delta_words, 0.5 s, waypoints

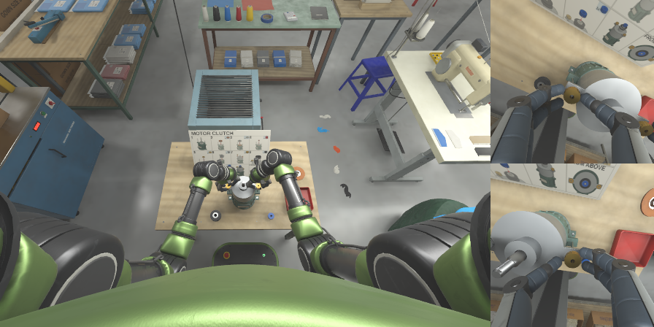R 63 882 333, 1 100 -1, 96 -1 27, 27, tips 0 -24 145, 12 19 147, -12 21 147. L -80 882 331, -1 100 0, 92 1 38, 24, tips 0 21 145, 12 -20 146, -12 -20 146. Base. Head 0 63. Camera 1824, 0 89 45, 100 0 0

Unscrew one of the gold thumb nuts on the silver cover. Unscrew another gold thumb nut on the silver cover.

R away 2 tipaway 1 cw 64 close 3t500503500i500499500m500498500 L up 1 away 1 cw 64 open 3t500501500i500500500m500500500 B500500500
